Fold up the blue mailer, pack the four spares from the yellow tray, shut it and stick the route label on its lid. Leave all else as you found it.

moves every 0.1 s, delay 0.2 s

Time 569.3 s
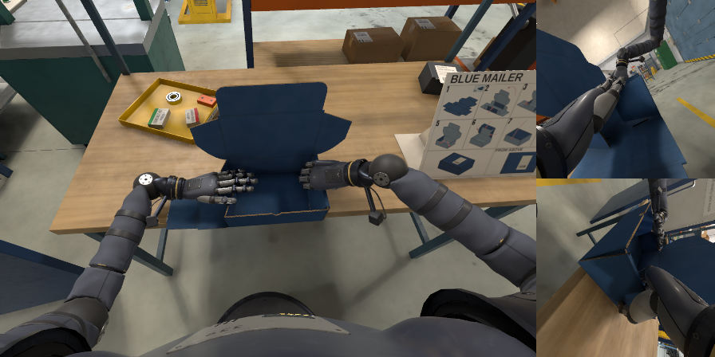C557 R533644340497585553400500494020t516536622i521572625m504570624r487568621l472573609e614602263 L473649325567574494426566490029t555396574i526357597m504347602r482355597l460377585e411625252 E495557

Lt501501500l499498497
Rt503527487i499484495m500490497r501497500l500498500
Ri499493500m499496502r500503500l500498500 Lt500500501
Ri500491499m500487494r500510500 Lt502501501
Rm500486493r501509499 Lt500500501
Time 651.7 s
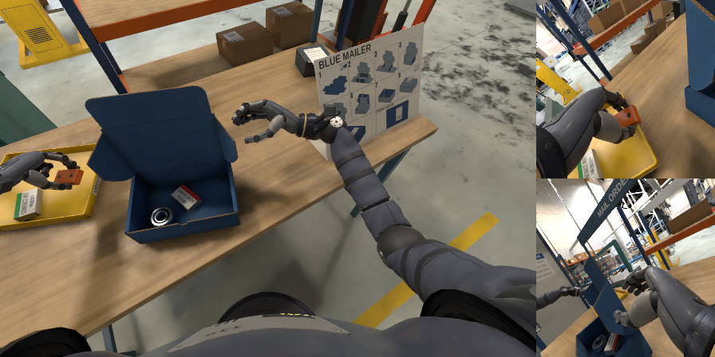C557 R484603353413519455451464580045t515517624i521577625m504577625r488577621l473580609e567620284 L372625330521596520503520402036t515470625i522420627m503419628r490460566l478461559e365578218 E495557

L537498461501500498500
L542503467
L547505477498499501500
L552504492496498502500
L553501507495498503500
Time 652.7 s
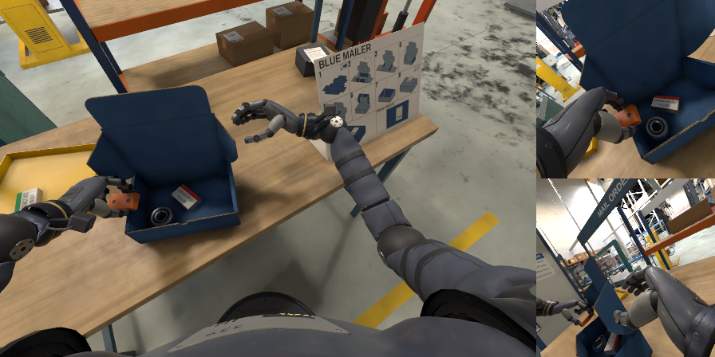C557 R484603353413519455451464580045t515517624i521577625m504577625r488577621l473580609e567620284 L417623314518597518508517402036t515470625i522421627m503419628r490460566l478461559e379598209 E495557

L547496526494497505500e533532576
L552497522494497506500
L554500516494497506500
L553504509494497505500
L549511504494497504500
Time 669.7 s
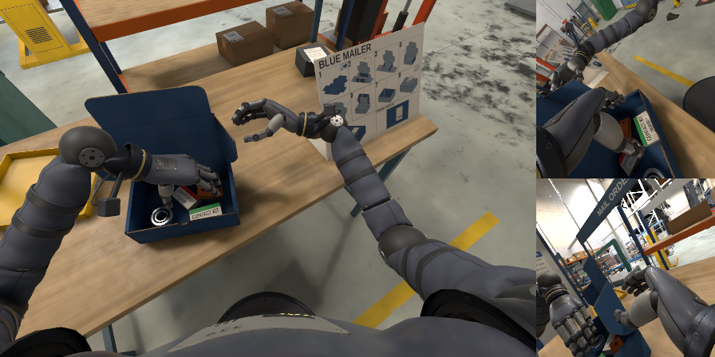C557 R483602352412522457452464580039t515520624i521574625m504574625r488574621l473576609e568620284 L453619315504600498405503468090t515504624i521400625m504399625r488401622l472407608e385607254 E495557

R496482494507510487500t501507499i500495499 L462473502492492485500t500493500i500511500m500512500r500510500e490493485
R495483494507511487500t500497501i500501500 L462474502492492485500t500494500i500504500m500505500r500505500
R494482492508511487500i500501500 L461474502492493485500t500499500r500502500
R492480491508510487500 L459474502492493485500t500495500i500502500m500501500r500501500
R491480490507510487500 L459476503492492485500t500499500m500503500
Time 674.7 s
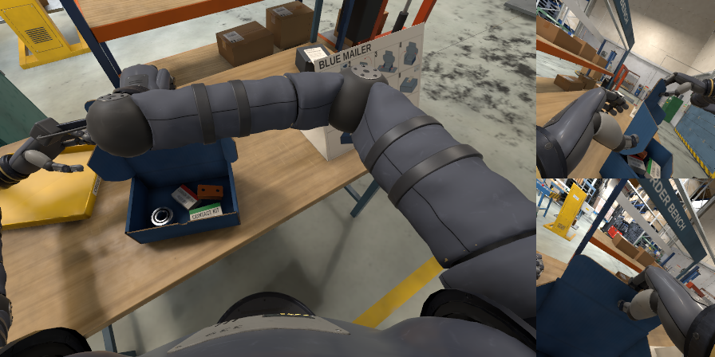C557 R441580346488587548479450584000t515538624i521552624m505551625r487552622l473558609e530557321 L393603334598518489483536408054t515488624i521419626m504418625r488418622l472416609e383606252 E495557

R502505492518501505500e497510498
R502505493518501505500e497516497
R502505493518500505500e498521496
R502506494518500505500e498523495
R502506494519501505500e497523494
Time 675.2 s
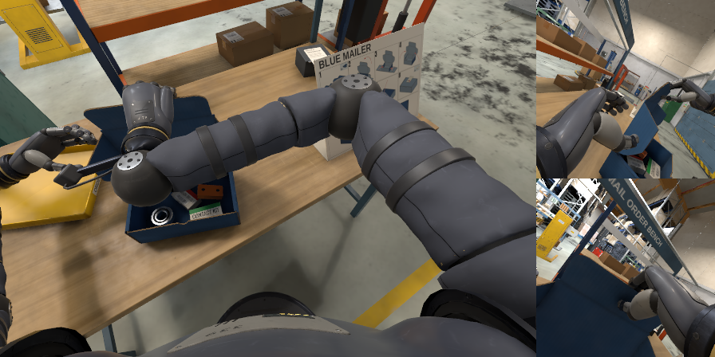C557 R442580342483568571484427566000t515537624i520552624m504551625r488551622l472558609e530562321 L393603335598518489483536408054t515488624i521419626m504418625r488418622l472416609e383606252 E495557

R501507493519501505500e497524493
R501507493518500505500e498525492
R501507493518500506500e499523492
R502507494519500506500e499522492
R501507494519500506500e499522491
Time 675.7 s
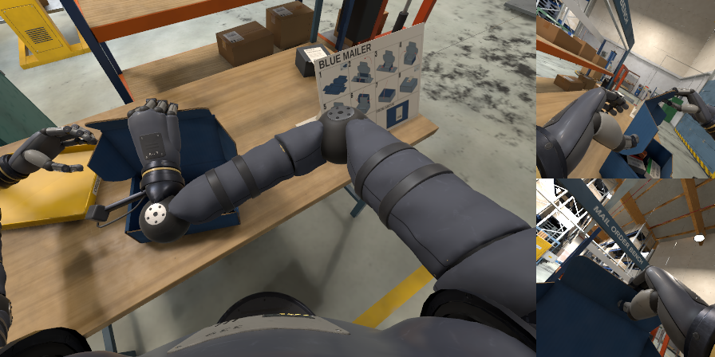C557 R442582339479540589490408539000t515537624i520552624m504551625r488551622l472558609e529574317 L393603334598518489483536408054t515488624i521419626m504418625r488418622l472416609e383606252 E495557

R501508494518500505500t503524490i500491497r501494497l500498499e499522490
R502508494518500505500e499522489
R502508495519500506500e498520489
R501508496519500506500e497519489
R501507496517500505500e497517489
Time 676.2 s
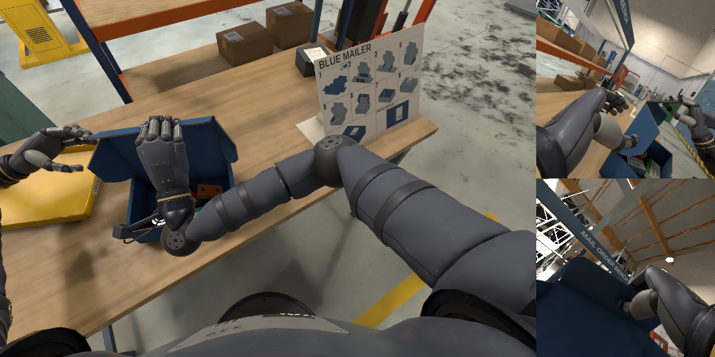C557 R443585335477507597497400507000t514537624i520552624m504551625r488551622l472558609e529585312 L393603334598518489483536408054t515488624i521419626m504418625r488418622l472416609e383606252 E495557

R501504497511499504500e498511492
hold
R500499500
hold
R500499500501500501500
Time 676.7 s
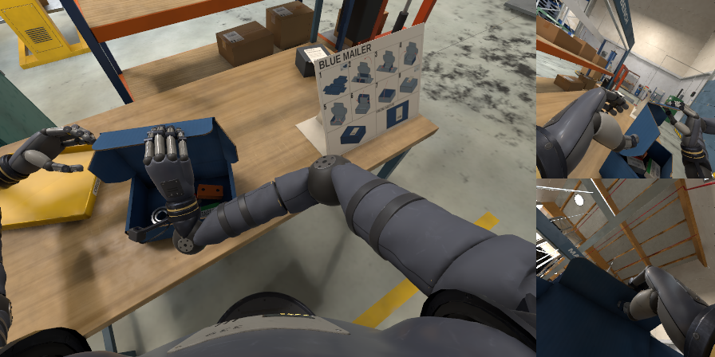C557 R443587333476484596503401484000t514537624i520551624m504550625r487551622l473558609e528592308 L393603334598518489483536408054t515488624i521419626m504418625r488418622l472416609e383606252 E495557

hold
R501502499t502513496i500496499m500497499r501497498l500499500
R501508497500500501500t499500500i500499500m500499500r500499500l501500500e503513493
R501513496t500498500i500501500m500501500r500501500l500502500e505520488
R501516497499500500500t500497500i500502499m500502499r500502500l500503500e506521486
R500518500497500499500t500495500i500503499m500503499r500504500l499504500e506520486
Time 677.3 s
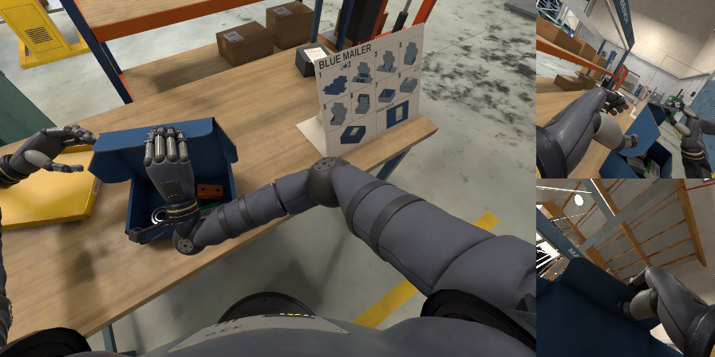C557 R443588333477484596504401484000t514537624i520552625m503552626r488552622l473558609e528594307 L393603334598518489483536408054t515488624i521419626m504418625r488418622l472416609e383606252 E495557

R500518503496500499500t500492500i500507499m500507498r500509499l499508500e506519487
R500518505495500499500t501485500i500516499m500515499r500521499l499513500e506518487 L500501501
R499518507495500499500t501479500i500522499m500525498r501524498l501517501e506517486
R499517507494500498500t501485500i500524498m501521497r501518497l500514500e505516486
R500516507494500498500i500518498m502517497r501509498l500507500e505515486
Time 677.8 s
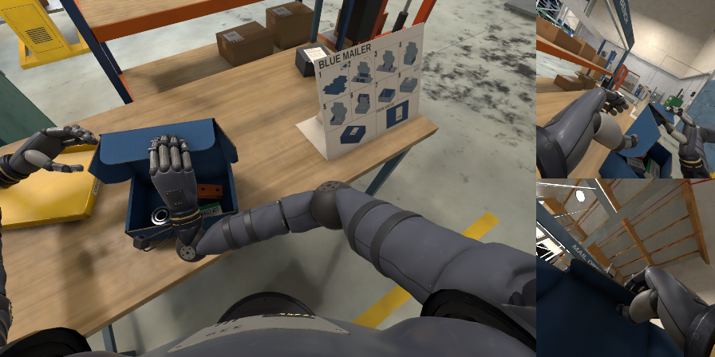C557 R443595332477488597503401489023t514528624i521566625m503566626r487566623l472567609e531604300 L393603335598518489483536408054t515488624i521419626m504418625r488418622l472416609e383606252 E495557

R501508502m503509498r500502500l500505499e506513487
R502496494500500500500i500497501m502503500r500498501e506511489
R503486487502500501500i500491502m500494502r500496501e507510491
R504482483503500501500m498491502r500495500e507510491
R504479481l500499501e507512487
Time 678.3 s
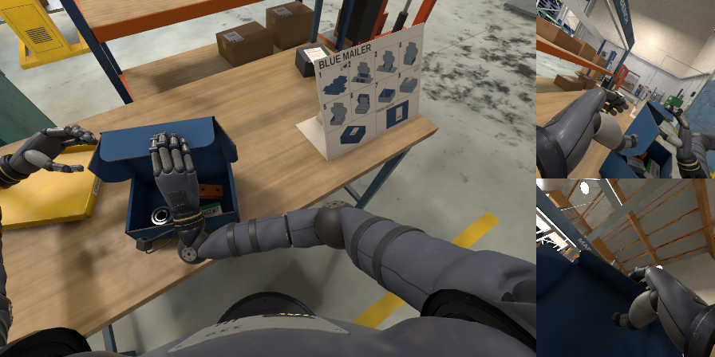C557 R443600333477494597501400494063t515513624i521591623m506591623r488586621l472586609e534612293 L393603334598518489483536408054t515488624i521419626m504418625r488418622l472416609e383606252 E495557

R504477480499500500500i501498500m499496501r500499500e508513484
R505475479497500500500l500498501e506510487
R505474478497500499500
R508479486493499498500l500499500
R513489501487497497500e514501504
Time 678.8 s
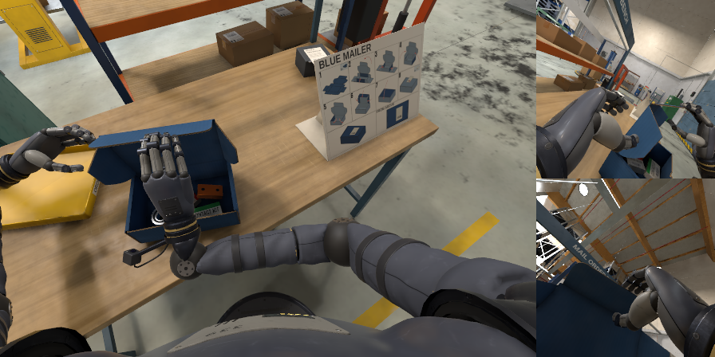C557 R445588323477494597501400494054t515513624i521582625m504582625r488582621l472585609e537617287 L393603334598518489483536408054t515488624i521419626m504418625r488418622l472416609e383606252 E495557

R517496512483495497500e520499507
R518498515482495496500e521500505
R518499514482495496500
R517499513483495496500
R517498514483496496500
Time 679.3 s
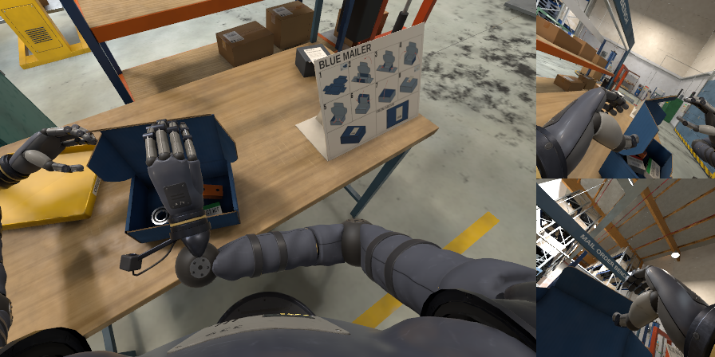C557 R452583323471520594495402519054t515513624i521581625m504582625r488582621l473584609e545618287 L393603334598518489483536408054t515488624i521419626m504418625r488418622l472416609e383606252 E495557

R517498514482496496500
R517499514481495496500e511495508
R516499513482495496500e511492511
R515500512482495496500e508492511
R515501512481495496500m500498500e507492511
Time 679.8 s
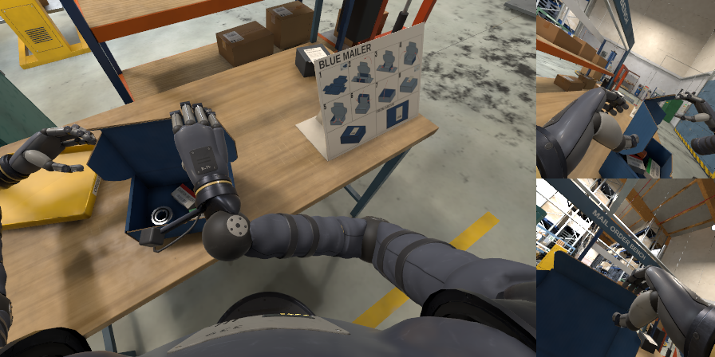C557 R461583330466552579485415550054t515513624i521581625m504583625r488582621l473584609e553618289 L393603334598518489483536408054t515488624i521419626m504418625r488418622l472416609e383606252 E495557

R514500512481495496500
R512500511482494497500m500497500
R511501510482494498500
R512501509482493499500i499500501e513483517
R511501509482493500500m500499500e518480519
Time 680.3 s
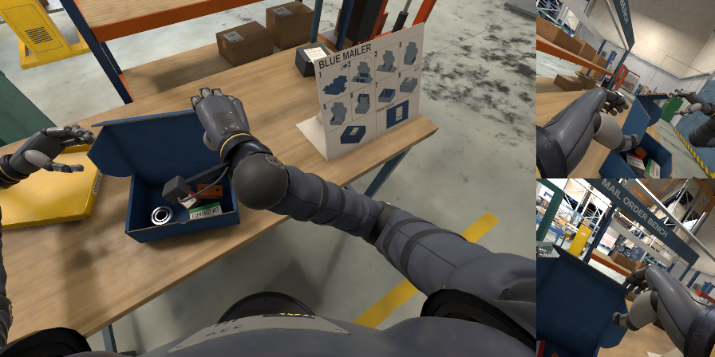C557 R468583335463576553474437573054t515513624i522581625m504583626r488582621l473584609e556613296 L393603335598518489483536408054t515488624i521419626m504418625r488418622l472416609e383606252 E495557

R511502509482492501500m500501500e516486512
R510503508482491503500
R509503508483491505500
R508503508485491507500i500499500
R509504508486491509500
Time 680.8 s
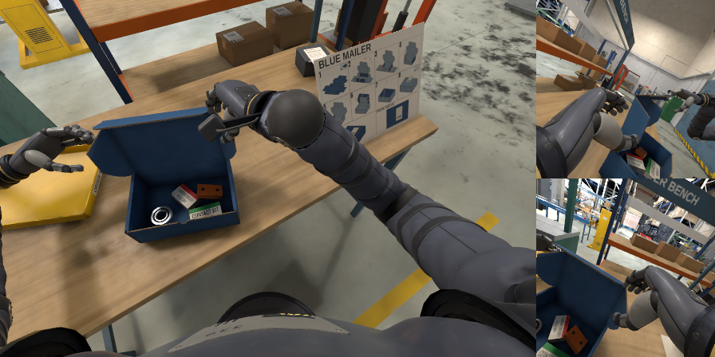C557 R474584338457588519463463585053t515513624i521581626m504581625r488582621l473584609e564606302 L393603334598518489483536408054t515488624i521419626m504418625r488418622l472416609e383606252 E495557

R509505508487491511500i500500499
R509507508488492513500
R507509508490492514500i500501500
R506511508492492515500
R506512508493493516500
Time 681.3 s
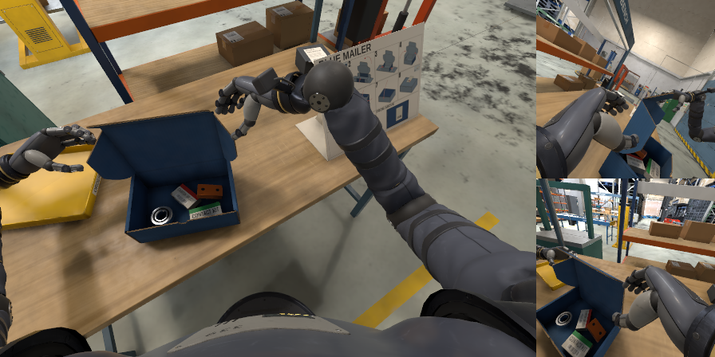C557 R478587342441580489453477586053t515513624i521581625m504581625r488582621l473584609e571609297 L393603334598518489483536408054t515488624i521419626m504418625r488418622l472416609e383606252 E495557

R505513508493494517500
R505514509494494518500
R504516510494494518500
R502518510494494518500
R501518510495494517500
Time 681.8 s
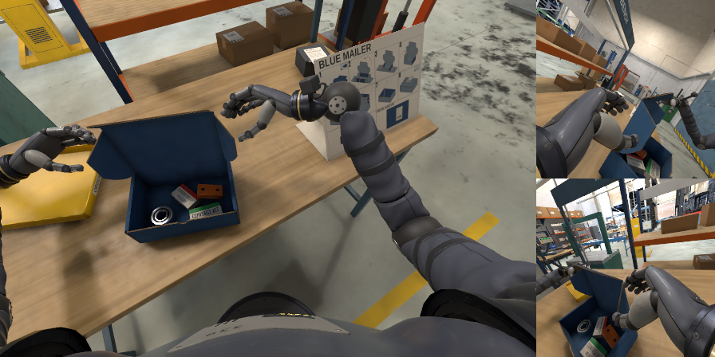C557 R481592346422556470449473582054t515513624i521582626m504581625r488582621l473584609e573616288 L393603334598518489483536408054t515488624i521419626m504418625r488418622l472416609e383606252 E495557

R501519510495494517500
R501519509494494517500e487503498
R500515507495496514500e495499502
R501507504498498507500
hold
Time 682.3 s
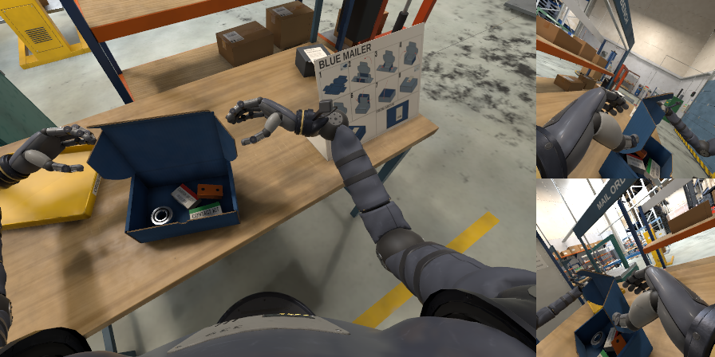C557 R481602351413524456450466580054t515513624i521582626m504581625r488582621l473584609e566621283 L393603334598518489483536408054t515488624i521419626m504418625r488418622l472416609e383606252 E495557

hold
hold
hold
R488500501498497499500e499495509 L511500505498502500500
R477500501496494499500e495490518 L522500509496505499500
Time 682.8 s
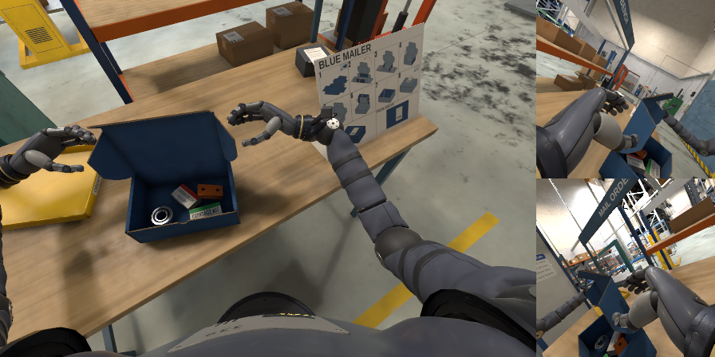C557 R481603351413518454451464579054t515513624i521582626m504581625r488582621l473584609e565620284 L393603334598518489483536408054t515488624i521419626m504418625r488418622l472416609e383606252 E495557

R473500501495493499500e488490519 L526500511495507498500
R473501501495494499500e483492515 L525500511495506498500
R476501496497494500500 L524500507497505499500
R482501489501495500500 L523500500500505500500
R492502481507497501500 L516502488506503502500
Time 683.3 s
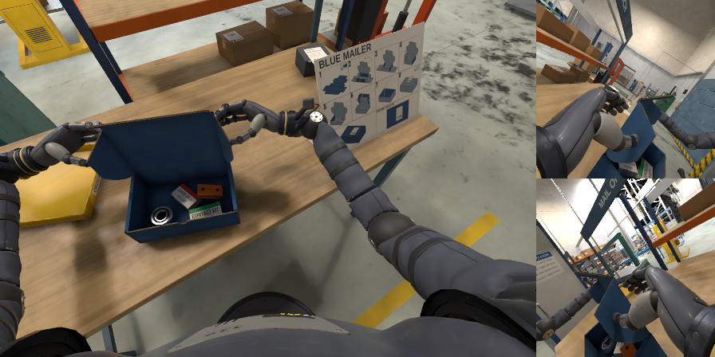C557 R471603352418516445443470577054t515512624i521582626m504581625r488582621l473584609e561616291 L404603338597515480476530408054t515488624i521419626m504418625r488418622l472416609e386607256 E495557

R501503475512499502500 L509503478511501503500t500499500
R505503473514500503500t500500501 L506503473514500502500
R505504473514501503500e514510481 L506504472514500502500t500499500
R505507474513500503500e517508483 L506507473514500503500
R505510475513500503500e513508483 L505510475514500503500
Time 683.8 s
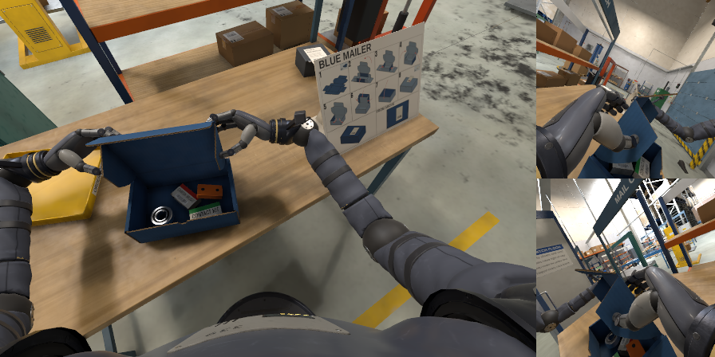C557 R467605342420522444440458568054t515512624i521582626m504581625r488582621l473584609e560619286 L411604331595521477470541414054t515488624i521419626m504418625r488418622l472416609e389611250 E495557

R504513477514500503500i500498500 L505513476514500502500
R504516478514500503500i500499500r500497500l500498500 L505516477514501502500
R504518479513499503500t501505500i500497500m500498500r500495500l500495500 L505518479513501503500i501501500
R503517481511499502500t501507499i500496500 L504518482512500503500i501502500
R502511489507500501500 L502511489507500501500
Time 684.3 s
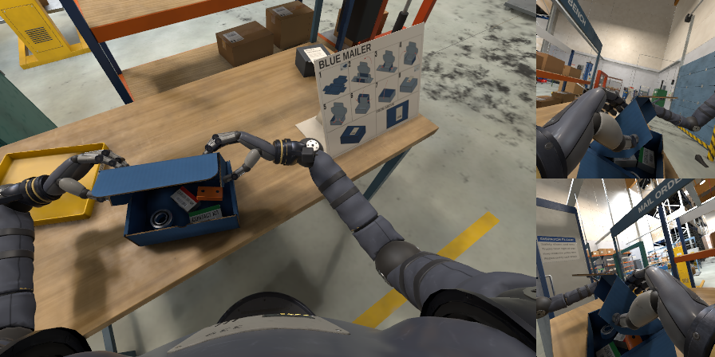C557 R470611329418531451443439555055t514512625i521583626m504581625r488581621l473583609e565624276 L414611318594531485468561428054t515487624i521417626m504418625r488418622l472416609e393617239 E495557

Rt501506499i500495499m500496499r500497500l500497500
Ri500495499r500499500l500497500 L500500500500500500500i499502499
hold
Rt500502500i500497500m500497500l500498500 Li499502500
Rt500501500i500498500
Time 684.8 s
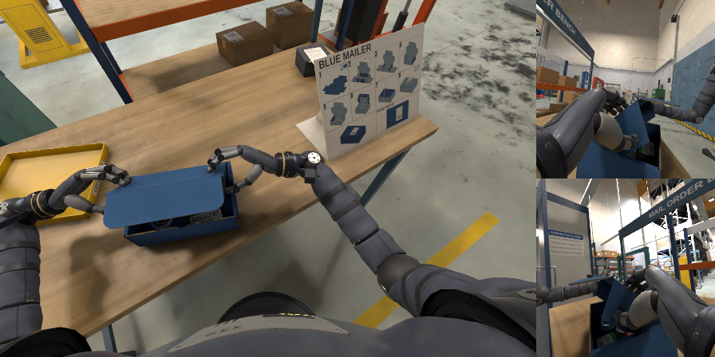C557 R471616324418535455445432548048t515517624i521580625m504580625r488577621l473577609e566626271 L415616313593534488467568435054t515487624i522418625m504418625r488418622l472416609e396619235 E495557

Rt500499500i500499500 L500502503504500501500
L498505509510501502500
Rm500498500 L497507513514501503500
L497508515515500503500
L497508514515500503500i500499500
